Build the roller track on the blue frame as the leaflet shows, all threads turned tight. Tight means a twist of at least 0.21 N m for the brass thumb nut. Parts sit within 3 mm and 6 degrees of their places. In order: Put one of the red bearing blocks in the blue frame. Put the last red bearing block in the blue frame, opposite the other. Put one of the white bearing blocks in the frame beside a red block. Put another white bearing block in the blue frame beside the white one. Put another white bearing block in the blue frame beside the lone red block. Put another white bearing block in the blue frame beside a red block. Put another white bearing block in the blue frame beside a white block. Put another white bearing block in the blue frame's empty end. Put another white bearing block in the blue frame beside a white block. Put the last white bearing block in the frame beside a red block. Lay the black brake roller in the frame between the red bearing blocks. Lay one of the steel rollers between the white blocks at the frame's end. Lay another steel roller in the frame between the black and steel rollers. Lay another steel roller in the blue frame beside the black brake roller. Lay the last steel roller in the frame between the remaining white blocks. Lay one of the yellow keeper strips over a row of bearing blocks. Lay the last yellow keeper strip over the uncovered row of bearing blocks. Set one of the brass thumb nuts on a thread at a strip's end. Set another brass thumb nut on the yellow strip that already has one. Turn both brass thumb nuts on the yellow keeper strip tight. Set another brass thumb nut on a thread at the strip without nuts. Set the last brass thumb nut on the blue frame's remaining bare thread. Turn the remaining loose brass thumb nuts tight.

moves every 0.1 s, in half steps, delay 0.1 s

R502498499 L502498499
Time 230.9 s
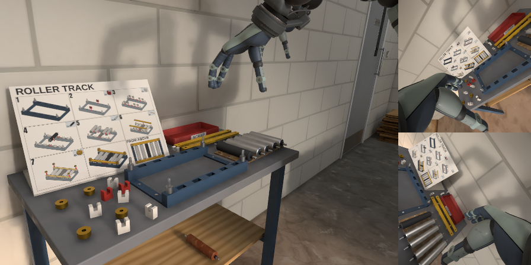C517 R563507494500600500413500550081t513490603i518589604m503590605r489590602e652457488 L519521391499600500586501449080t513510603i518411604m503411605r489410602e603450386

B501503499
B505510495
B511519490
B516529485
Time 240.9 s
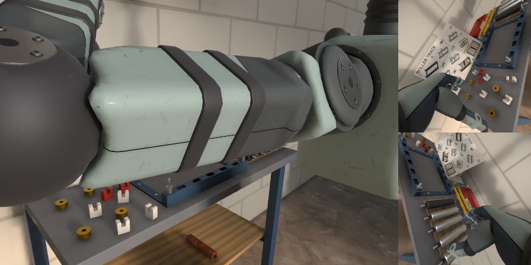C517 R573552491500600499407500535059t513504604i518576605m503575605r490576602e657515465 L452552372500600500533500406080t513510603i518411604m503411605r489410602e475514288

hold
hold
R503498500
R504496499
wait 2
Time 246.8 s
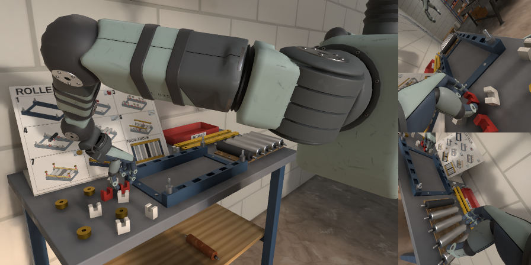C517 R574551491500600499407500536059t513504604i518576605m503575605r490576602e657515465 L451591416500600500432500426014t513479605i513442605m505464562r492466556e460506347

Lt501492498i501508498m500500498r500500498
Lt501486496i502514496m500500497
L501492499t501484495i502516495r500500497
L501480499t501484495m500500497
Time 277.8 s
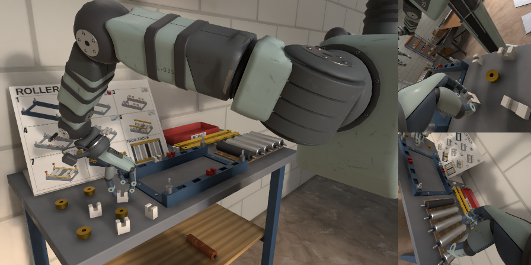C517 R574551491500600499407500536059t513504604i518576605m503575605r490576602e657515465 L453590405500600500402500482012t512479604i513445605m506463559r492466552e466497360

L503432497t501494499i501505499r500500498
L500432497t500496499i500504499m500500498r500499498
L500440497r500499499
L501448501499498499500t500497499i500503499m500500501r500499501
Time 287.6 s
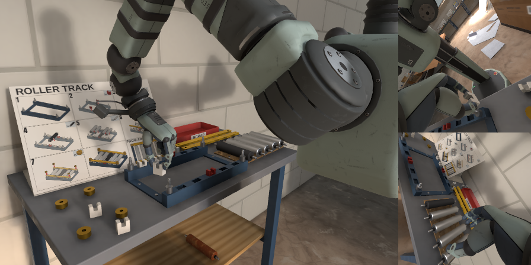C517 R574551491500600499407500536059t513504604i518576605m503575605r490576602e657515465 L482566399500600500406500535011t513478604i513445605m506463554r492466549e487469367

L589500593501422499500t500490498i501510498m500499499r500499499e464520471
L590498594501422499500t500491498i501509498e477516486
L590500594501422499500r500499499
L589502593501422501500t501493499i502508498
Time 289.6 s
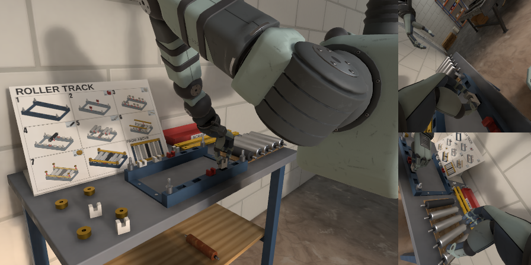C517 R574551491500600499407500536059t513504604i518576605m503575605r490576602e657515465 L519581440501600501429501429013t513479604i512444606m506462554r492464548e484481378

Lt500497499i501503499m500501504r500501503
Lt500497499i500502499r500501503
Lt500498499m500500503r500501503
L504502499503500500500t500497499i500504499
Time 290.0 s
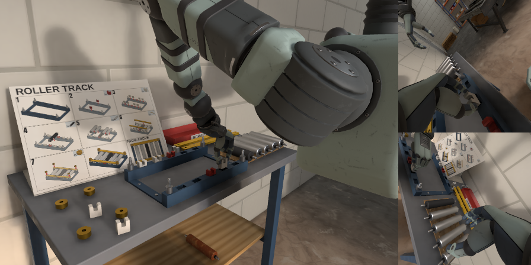C517 R574551491500600499407500536059t513504604i518576605m503575605r490576602e657515465 L519581440501600501429501429013t512479604i513444605m506464557r492466551e484481378

L507508499504500499500t501493499i501508499r500500501
L506512497t501488497i502512497m500500499r500499498
L500512497t501483496i502516495m500500497r500500498
L500508497t501487497i502513496r500500498
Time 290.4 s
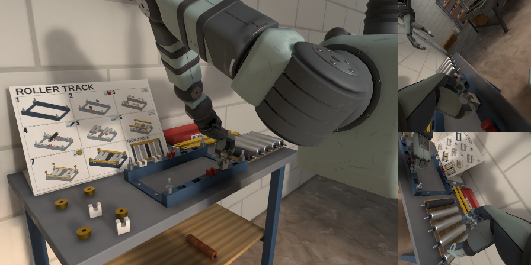C517 R574551491500600499407500536059t513504604i518576605m503575605r490576602e657515465 L520583440502600503429503429012t512479604i513445605m506463558r492466552e484483379

L500502497t501490498i501509497m500500497r500500498
Lt501492498i501507498m500500498r500500498
Lt501494499i501505499m500499498r500499498
Lt501495499i501505499m500499500r500499499
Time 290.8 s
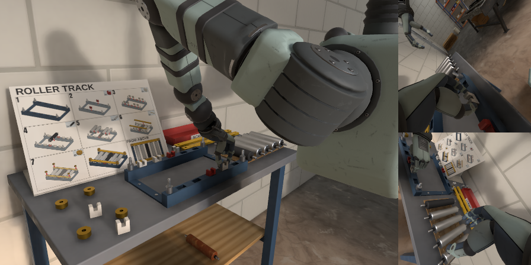C517 R574551491500600499407500536059t513504604i518576605m503575605r490576602e657515465 L520584440501600503429503429012t512479604i513445605m506463555r492466549e484484379

Lt500495499m500500501r500499501
Lt500496499i500505499m500500502
Li500504499m499501502r500501502
L500500497t500497499i500503499m500500501
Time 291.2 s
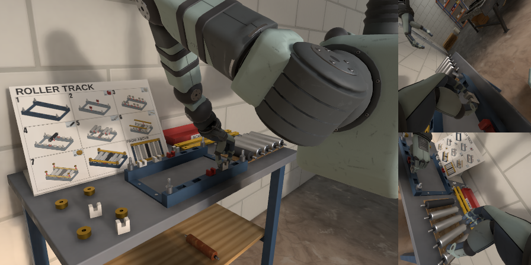C517 R574551491500600499407500536059t513504604i518576605m503575605r490576602e657515465 L520584440501600503429503429013t513479604i513444605m506463555r492465549e484484379

L500506497t500499500i500501500r500500499
L500510497t500500501i501500500m500500499
L500508497t500501500i500499500m500500499
L500504497
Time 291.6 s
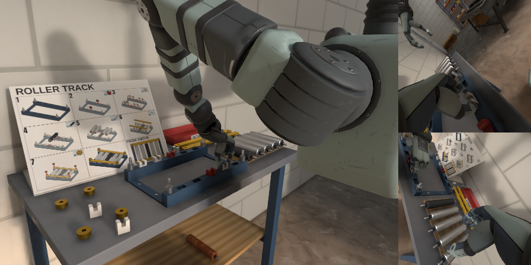C517 R574551491500600499407500536059t513504604i518576605m503575605r490576602e657515465 L520585440501600503430503429014t512480605i513443606m506463556r492465549e484484380

Lt500501500i500499500
L500498497t500503500i500497500
L500486497t500506500i500493500m500500502r500500502
L500474497t500509500i500490500m500500504r500501504
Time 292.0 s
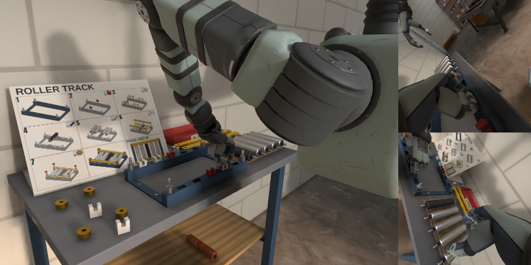C517 R574551491500600499407500536059t513504604i518576605m503575605r490576602e657515465 L520586440501600503429503429017t512482605i513441606m506463555r492465549e484484380

L500460497t500508500i500491500m500500505r500501504
L500452497m500500505r500501504
L496450493e498472473
L484450487500502500500r500500502
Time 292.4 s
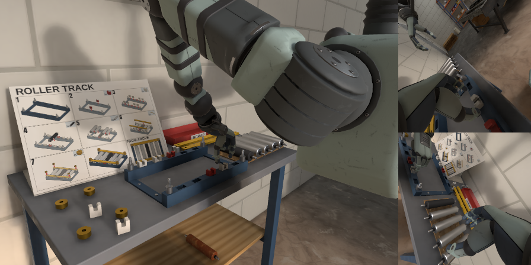C517 R574551491500600499407500536059t513504604i518576605m503575605r490576602e657515465 L520577440501600503429503429030t512490605i513431606m506463561r492466554e484478375

L454456469500504500500
L427464451500508500500r500500501
L406478436500510500500
L395492430500510500500
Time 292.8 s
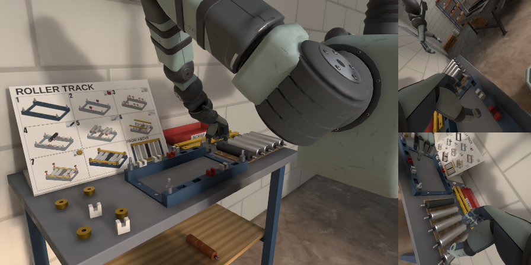C517 R574551491500600499407500536059t513504604i518576605m503575605r490576602e657515465 L511570434501600503427503431031t512491605i513431606m506463562r492466555e481474367

L390498429499510501500
L392498430499510501500
L393500429499510501500
L393500429499510501500
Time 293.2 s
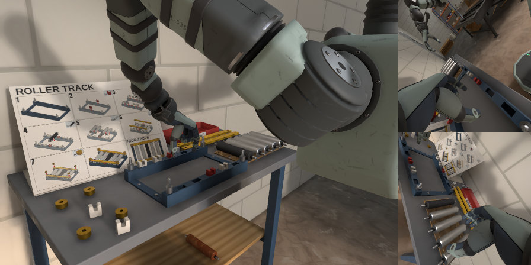C517 R574551491500600499407500536059t513504604i518576605m503575605r490576602e657515465 L488569420501600503423502437031t512491605i513431606m506463562r492466556e475474353

L392500427499510501500
L392500427497512500500
L392500427497512500500
L395504430499510501500
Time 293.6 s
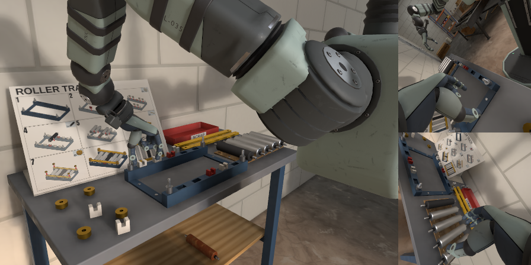C517 R574551491500600499407500536059t513504604i518576605m503575605r490576602e657515465 L463569403501600501417501444031t512491605i513431606m506463562r492466556e470478343

L405520437499508501500
L420542447500508500500
L446566464
L472578480
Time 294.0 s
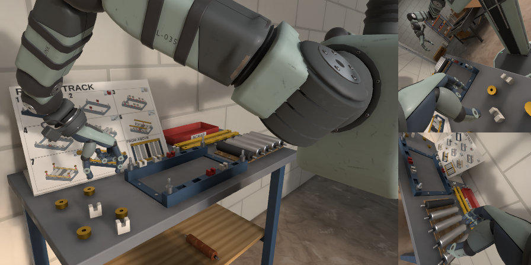C517 R574551491500600499407500536059t513504604i518576605m503575605r490576602e657515465 L444575391501600501414501449031t512491605i513431606m506463562r492466556e465488343

L491564492
L501540499500500503500
L503516500
hold
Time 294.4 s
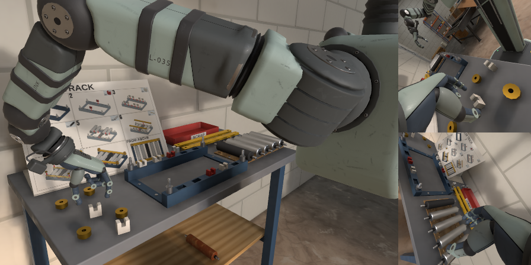C517 R573551491500600499407500536059t513504604i518576605m503575605r490576602e657515465 L441587389500600501414501449031t512491605i513431606m506463562r492466556e463495345

hold
hold
hold
L501508499500502500500t500497500i500503500
L500516497499504499500t500493500i500507500
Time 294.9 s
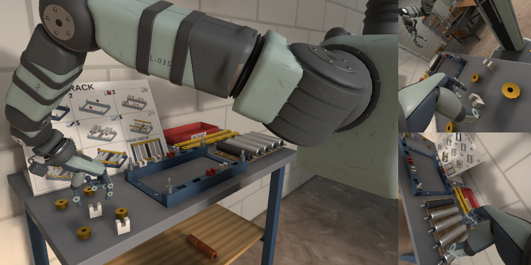C517 R574551491500600499407500536059t513504604i518576605m503575605r490576602e657515465 L441587389500600501414500449031t512491605i513431606m506463562r492466556e463495345

L500522497t500490500i500510500
L499520499t500489500i500510500
L500512497t500496499i500505499
Lt500501500i500502500
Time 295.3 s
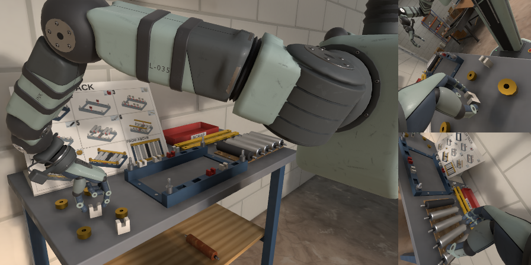C517 R573551491500600499407500536059t513504604i518576605m503575605r490576602e657515465 L441591389501600500413501451015t512480605i513442605m506463562r492466556e462499346

Lt500499500i500502500
Lt501500500i500501500
L501500499t501491498i501508498m500500499r500500499
Lt500498500i500501500m499500501r499500500
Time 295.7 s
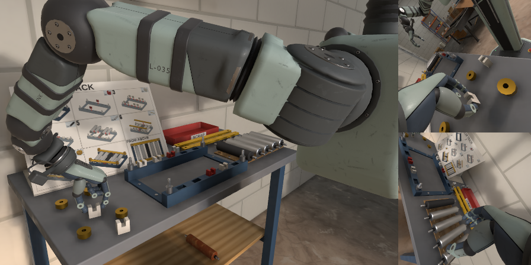C517 R574551491500600499407500536059t513504604i518576605m503575605r490576602e657515465 L441592389501600500413500451014t513480604i513444605m506463562r492466555e462499346

Lt500498500i500502500
L501496499t500492499i501508498m500500499r500500499
L501488499t501485496i502515495m500500497r501500497
L501474499t501484496i502516495
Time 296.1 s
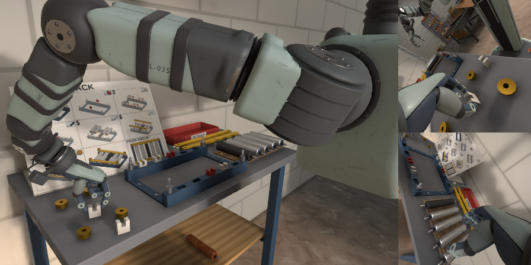C517 R574551491500600499407500536059t513504604i518576605m503575605r490576602e657515465 L441591389501600500413500451012t513479604i513445605m505463561r491466554e462498346

L501448499m500500497
L504426499m500500497r500500498
L513408504500498500500t501486496i502513496r500500498
L528404511500496500500t501488497i502511497m500500497r500500498e525436477
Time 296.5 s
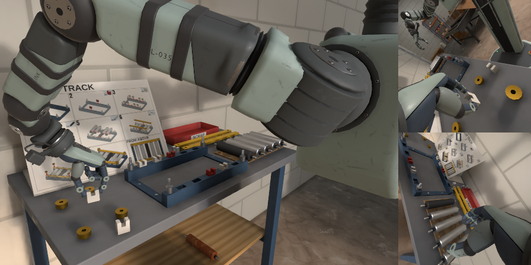C517 R573551491500600499407500536059t513504604i518576605m503575605r490576602e657515465 L441579390500600500413500451011t513479604i513445605m505463558r492466552e464492344

L555424526500494500500t501489498i502510498r500500498e528438480
L580452539500490500500t501491498i501509498m500500498r500500498
L598478549500488500500t501492498i501508498m500500498r500500498
L607492554500486500500t501494498i501506498r500499498
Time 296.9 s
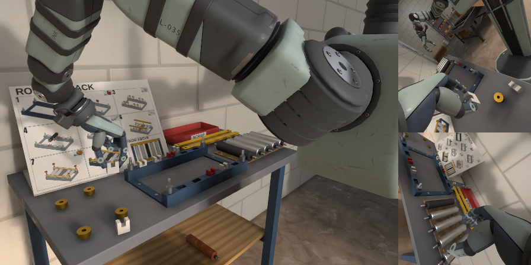C517 R574551491500600499407500536059t513504604i518576605m503575605r490576602e657515465 L454566396500600500416500446012t513479604i513445605m505463555r492466549e470478340

L609500554499486499500t501496499i501505499m500499499r499499499
L609500554501486499500t500496499i500503499m500500501r499499501
L609498554501486499500t500493499i500507499m500500502
L608500553501486499500t501489498i501511497m500500501
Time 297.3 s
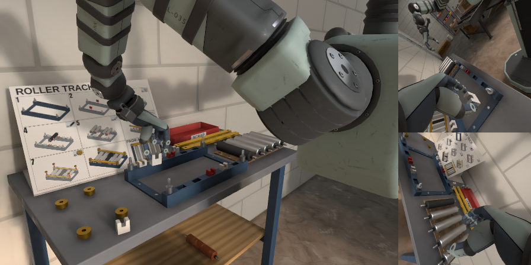C517 R574551491500600499407500536059t513504604i518576605m503575605r490576602e657515465 L477566408500600500422500437013t513479604i513444605m505463554r491465549e474472343

L601512549501486499500t501488498i502512497m500499499r500499499
L588524542500488500500t501490498i502511497
L560536528500492500500t500492498i501508498e499520544
L531544514503496500500t500494499i500506499
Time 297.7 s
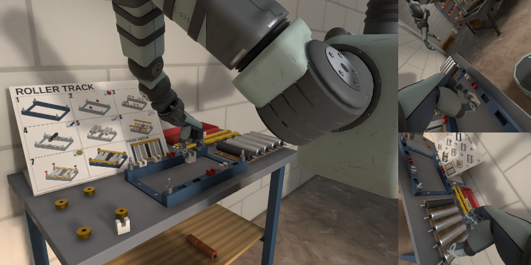C517 R574551491500600499407500536059t513504604i518576605m503575605r490576602e657515465 L497569419500600500428500431012t513479605i513445605m505462554r491464548e478470352

L511546503t500496499i500505499m500501501r500501501
L503542497i500504499m500501502r500501502
L500536497t501497500m500501503r500501503
L501528499i501503499m500500504
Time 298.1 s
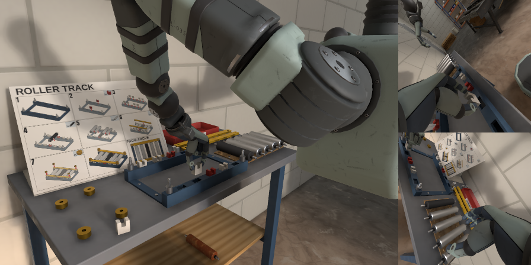C517 R574551491500600499407500536059t513504604i518576605m503575605r490576602e657515465 L499578420501600501429501430013t512479604i512444606m505463555r491465549e475476358

L501516499t500498500r501501503
Lm500500503
hold
Lt500497499m500500502r500500501
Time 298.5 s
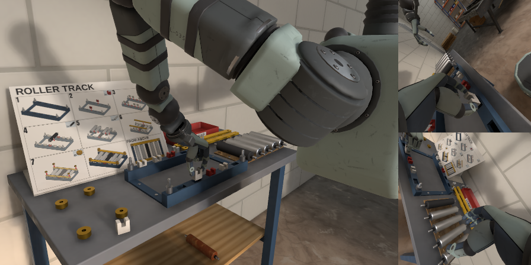C517 R574551491500600499407500536059t513504604i518576605m503575605r490576602e657515465 L500582420501600501429501430013t513480605i513444605m505463559r492466552e474479360

Lt500496499m500500501
Lt500495499i500504499
Lt500493499i500507499m500500499r500500499
Lt501491498i501509498m500500497r500500498
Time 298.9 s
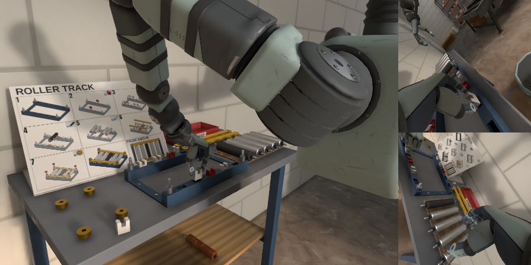C517 R574551491500600499407500536059t513504604i518576605m503575605r490576602e657515465 L500582420501600501429501430012t512479605i513444605m505463560r492466553e474479360

hold
Lt501493498i501507498m500500497r500500498
L500500497t500496499i500504499r500499498
L499504496500498500500m500499500r500499500
L497508497500496500500t500497499i500503499m500500501r500500501
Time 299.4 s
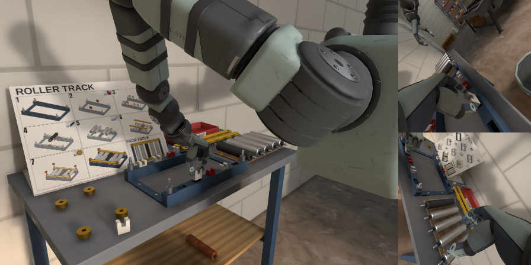C517 R574551491500600499407500536059t513504604i518576605m503575605r490576602e657515465 L500582420501600501429501430012t513479604i512445605m506463556r492465550e474479360

L500510497i501504499m500500502
L500510497t501496499
L500506497501500501500t501492499i501507499
Lt501488498i502512497m500500499r500500499
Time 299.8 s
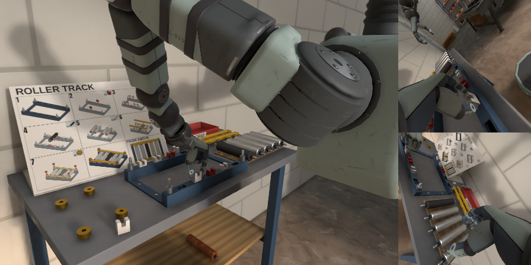C517 R574551491500600499407500536059t513504604i518576605m503575605r490576602e657515465 L499584420501600501430501428013t513480604i513444605m506463558r492466551e474480361

Lt501485496i502515495m500500497r500499498
Lt501488497i502513496r500500498
Lt501491498i501509497r500500498
Lt501493499i501507499m500499498r500499498
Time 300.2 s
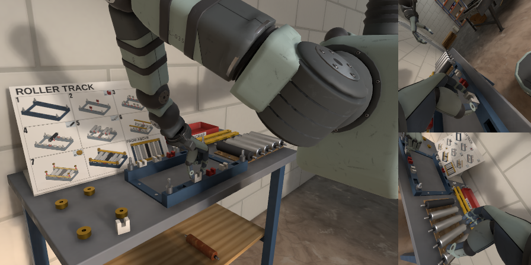C517 R574551491500600499407500536059t513504604i518576605m503575605r490576602e657515465 L499584420500600501430501428012t513478604i513445605m506463555r492465549e474480361

Lt500494499i500506499m500499499
Lt500495499m500499500r500499500
L500500497t500497499i500504499m500500501r500500501
L500506497t500499500i500502500
L500510497t501500500i501500500m500501500r500501500
